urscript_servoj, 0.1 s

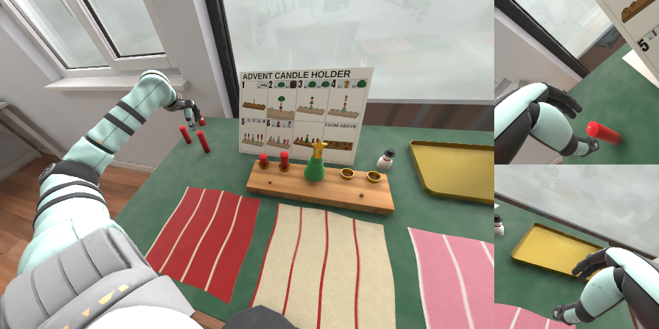R joints 52 56 -9 97 92 -95 63, 611 -276 168, -1 34 -94, 100 3 0, 49, tips 13 8 105, 18 70 105, 3 70 105. L joints 3 81 28 94 89 -89 58, 471 607 161, 0 -1 -100, -85 -52 0, 42, tips 13 -12 105, 17 -67 105, 3 -67 105. Torso joints 158. Base. Head 40 36. Camera 184 57 511, 46 52 -72, 62 -77 -15
servoj([0.9031, 0.9787, -0.1627, 1.6999, 1.6074, -1.6531, 1.0965]) # right
rq_move(98) # right
set_thumb([0.013, 0.008, 0.105]) # right
set_index([0.018, 0.070, 0.105]) # right
set_middle([0.003, 0.070, 0.105]) # right
servoj([0.0438, 1.4075, 0.4839, 1.6343, 1.5499, -1.5484, 1.0056]) # left
rq_move(123) # left
set_thumb([0.013, -0.012, 0.105]) # left
set_index([0.017, -0.067, 0.105]) # left
set_middle([0.003, -0.067, 0.105]) # left
set_torso([0.158])
set_base([0.000, 0.000, 0.0000])
set_head([0.6981, 0.6282])

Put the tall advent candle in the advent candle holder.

servoj([0.9051, 0.9797, -0.1630, 1.7002, 1.6088, -1.6548, 1.0981]) # right
set_thumb([0.013, 0.008, 0.104]) # right
servoj([0.1127, 1.4053, 0.4464, 1.4837, 1.5032, -1.5300, 0.9530]) # left
